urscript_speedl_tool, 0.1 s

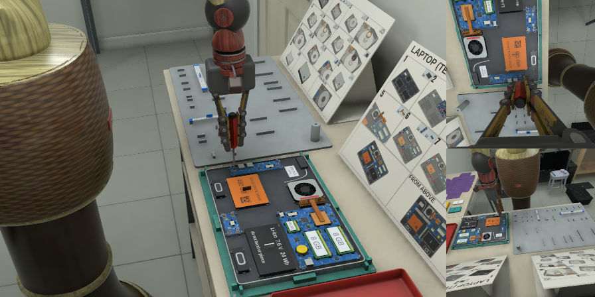R -5 578 889, 0 100 0, -99 0 -16, 16. Camera 1539, -3 56 83, 100 5 0

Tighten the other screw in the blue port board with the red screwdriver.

speedl(in_tool([0.000, 0.000, 0.000, 0.00, 0.00, 0.00]), a=5)
rq_move(255)
